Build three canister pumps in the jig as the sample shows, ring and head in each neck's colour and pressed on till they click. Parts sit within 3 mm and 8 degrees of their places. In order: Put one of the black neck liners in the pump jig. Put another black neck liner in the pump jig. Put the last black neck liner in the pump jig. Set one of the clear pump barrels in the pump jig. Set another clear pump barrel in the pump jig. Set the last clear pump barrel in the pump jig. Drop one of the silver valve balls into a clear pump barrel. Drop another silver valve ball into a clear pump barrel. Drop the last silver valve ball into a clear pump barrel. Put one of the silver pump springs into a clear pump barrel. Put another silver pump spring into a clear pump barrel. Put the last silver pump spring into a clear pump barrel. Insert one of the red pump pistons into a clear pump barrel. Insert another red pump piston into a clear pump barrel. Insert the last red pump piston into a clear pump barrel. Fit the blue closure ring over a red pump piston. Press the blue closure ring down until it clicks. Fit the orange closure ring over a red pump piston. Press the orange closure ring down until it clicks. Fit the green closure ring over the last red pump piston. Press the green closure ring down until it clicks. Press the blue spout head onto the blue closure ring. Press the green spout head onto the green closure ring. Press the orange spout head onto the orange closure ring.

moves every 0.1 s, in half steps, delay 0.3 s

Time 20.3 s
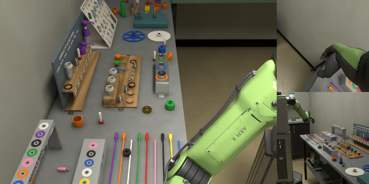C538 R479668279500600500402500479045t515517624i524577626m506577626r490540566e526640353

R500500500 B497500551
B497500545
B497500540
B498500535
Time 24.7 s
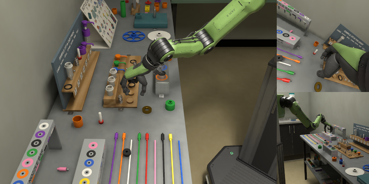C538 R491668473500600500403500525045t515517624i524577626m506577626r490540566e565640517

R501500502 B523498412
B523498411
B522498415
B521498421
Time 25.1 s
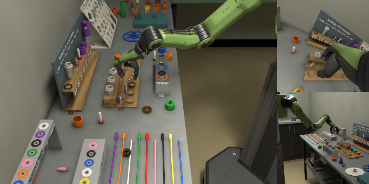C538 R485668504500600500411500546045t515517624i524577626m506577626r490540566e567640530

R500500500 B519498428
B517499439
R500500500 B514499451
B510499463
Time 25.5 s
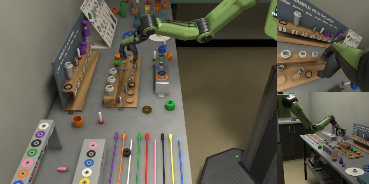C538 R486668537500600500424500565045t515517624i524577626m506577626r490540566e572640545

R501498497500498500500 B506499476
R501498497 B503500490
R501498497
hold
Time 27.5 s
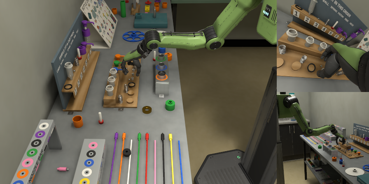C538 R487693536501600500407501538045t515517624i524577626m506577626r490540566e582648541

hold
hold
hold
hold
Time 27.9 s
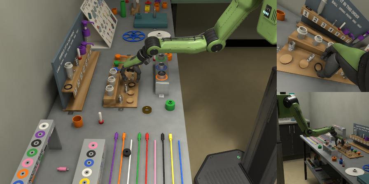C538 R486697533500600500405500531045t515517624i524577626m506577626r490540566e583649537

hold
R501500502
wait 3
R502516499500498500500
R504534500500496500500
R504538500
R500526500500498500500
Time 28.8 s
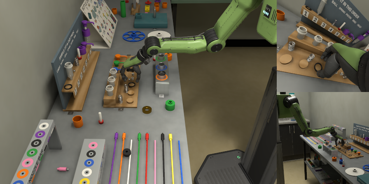C538 R486698533500600500405500531045t515517624i524577626m506577626r490540566e583649538

R499514498
hold
hold
Rt500505500i500495500m500495500
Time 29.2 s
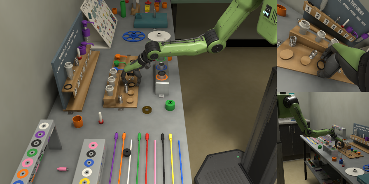C538 R487704533500600500404500529045t515517624i524577626m506577626r490540566e583650537

Ri500494500
Rt500505500i500494500m500494500
Rt500505500i500493500m500494500
Ri500493500m500494500
Rt500499500i500496500m500497500
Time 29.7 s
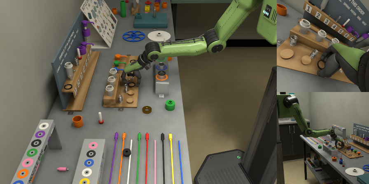C538 R487704533500600500404500529040t515519624i524574626m506574626r490540566e583650536

Rt500505499i499497499m500498499
Rt501511498i499496498m500496498r500500497
Rt501515497i499494498m500495498
Rr500500497
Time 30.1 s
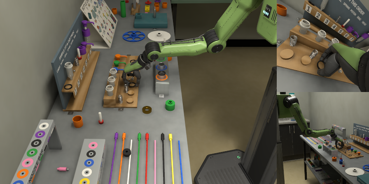C538 R487704533500600500404500529032t515522625i524568626m506569626r490540566e583650537

Rt501514497i499492498m500493498r500500497
Rt501513497
Rr500500497
R500496500
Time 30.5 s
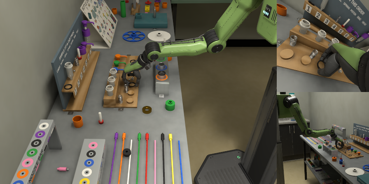C538 R487704533500600500404500529030t515524624i524568626m506569625r490540563e583650537

R503480501500502500500r500501497
R506460504500506500500
R527444512500512500500
R552436523500516500500r500501498
R573440531500520500500
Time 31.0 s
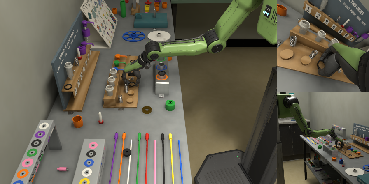C538 R487703533500600500404500530029t515524624i524568625m506568626r490541559e584650537

R583448535500524500500
R587454538499528498500
R588456540499530498500
R587460538500534500500
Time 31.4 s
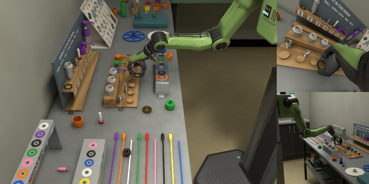C538 R494692536500600500407500538029t515524624i524568625m506568625r490542557e591650544

R583466535500534500500
R568482529501526497500
R549498522501516497500
R525506513
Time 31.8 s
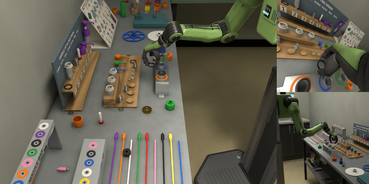C538 R512683544499600500417500555029t515524624i524568625m506568625r490542556e603646558

R509504505500504500500
hold
hold
R499510498501494497500
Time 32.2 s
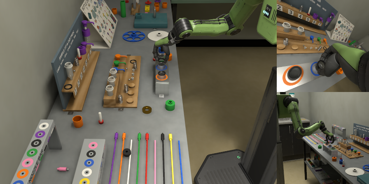C538 R524680550500600500427500568029t515524624i524568625m506568625r490542556e610642565

R499520498501488497500
R500524500502488499500
R500522500500490500500
R502514499500494500500
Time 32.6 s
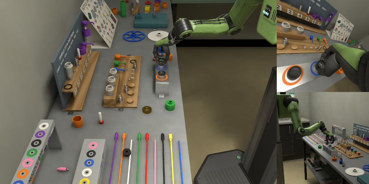C538 R525681550500600500427500568029t515524624i524568625m506568625r490542556e610642565

hold
hold
Rt501510498i499494499m500495498r500501500
R499500498t500503500i500498500m500498500
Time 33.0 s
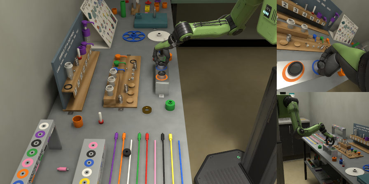C538 R525685550501600501422500563029t515524624i524568625m506568625r490542556e612642565

Rt500499500i500501500m500501500r500499500
R500498500t500498500i500502500m500502500r500499500
R500490500500504500500t500497500i500503500m500503500
R500484500500506500500t500496500i500504500m500504500
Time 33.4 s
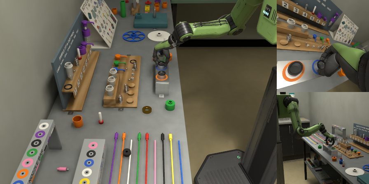C538 R525685550501600501422500562031t515523625i525568626m506569626r490543556e612642565

R499486498500506500500t500496500i500506500m500506500r500499504
Rt500498500i499504500r500499505
Rm500502500r500498506
Rr500499506
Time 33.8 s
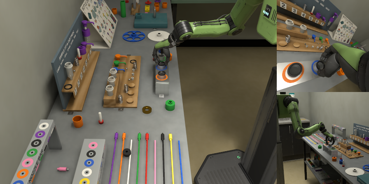C538 R525683550501600501424500565038t515519625i525572626m506573626r490542556e611642565

Ri500501500
Rt500497501i499505501m500496498
R500500500t500488501i497515501m499482487
Rt500478500i495523500m499470468
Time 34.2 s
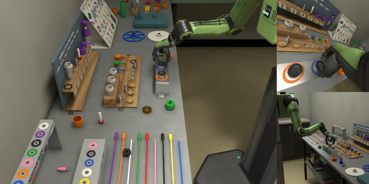C538 R525682550501600501424500565043t515518625i524575626m506576626r490540564e611642565

Rt500475498i494524497m500474458r500500501
Rt500481497i494515496m501486467
Rm501497484
Rm500499493
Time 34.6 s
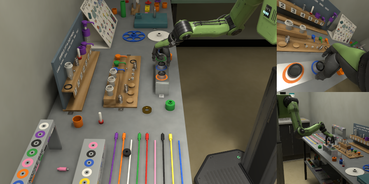C538 R525682550501600501424500565056t515502626i520596627m505550603r490540565e611642565

Rm500500495
hold
hold
hold
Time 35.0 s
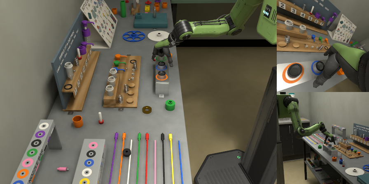C538 R525682550501600501424500565069t515488623i515601625m506543577r490540566e611642565

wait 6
R492486508500512500500t500512501i500494500
R484474518500524500500t501516500i500489500
R471476533500532500500t500516497
R460488544500536500500t500512491i500489491
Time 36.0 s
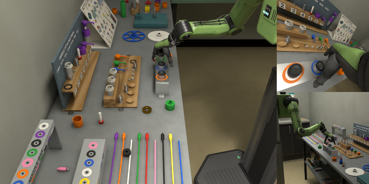C538 R525682550501600501425500566069t515488623i515601625m506543574r490540566e611642565

R452498554500536500500t501513484i501488483
R445506564500536500500t501508488i501489484
R438512572500534500500t500505492i500498493
R432516578501530502500t499501499i499501501
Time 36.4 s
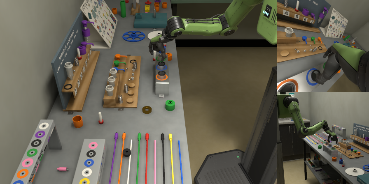C538 R518679557501600500442500581040t515509618i515585621m506543574r490540566e603642564

R431518581501522502500t500503499i500498500m500500499r500500499
R432520583501514502500t500500501i500499499r500501500
R435532579501502502500t500503500i501496498m500500498r500501499
R439546573501490502500t500505499i501495498m500500497r500500497
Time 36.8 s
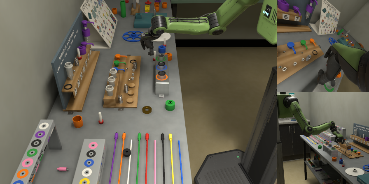C538 R505682571501600500462500592031t516515608i515580611m506543574r490540566e589640562

R451566561501478502500t500506498i501494498m500500497r500500497
R464580547501472502500t500498498i500502499m500500502r500500501
R481578526501472502500t500496499r500500503
R492562512501476502500
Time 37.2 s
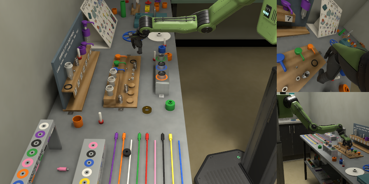C538 R491689587501600499462501592024t516520608i516574608m506543572r490540564e577636560

R499534503t500498500
R501512502501494502500
hold
hold
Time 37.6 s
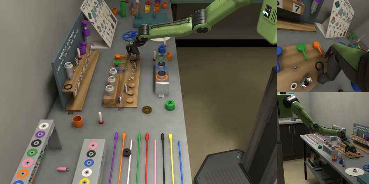C538 R487703592501600500447501585028t516517607i516577607m506543574r490540566e571635556

R502500499
hold
R502508499500498500500
R500522500500494500500
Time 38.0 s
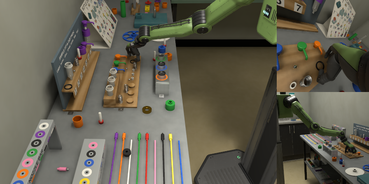C538 R488704592500600500445500584029t516516607i516577607m506543574r490540566e571635556

R500530500500492500500
R500528500500492500500
R502518499500494500500
hold
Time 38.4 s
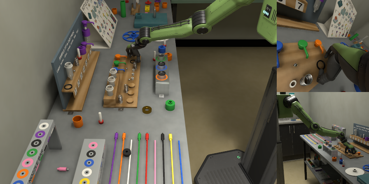C538 R488707592500600500443500582029t516516607i516577607m506543574r490540566e571635556

hold
hold
Rt501505500i501495501
hold
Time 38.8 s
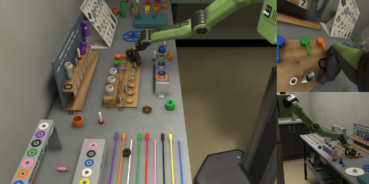C538 R488710592500600500440500580028t516517607i516577607m506543574r490540566e570635555

hold
Rt500503500i500495500
Ri500495500
Ri500495500
Rt500497500i500499500
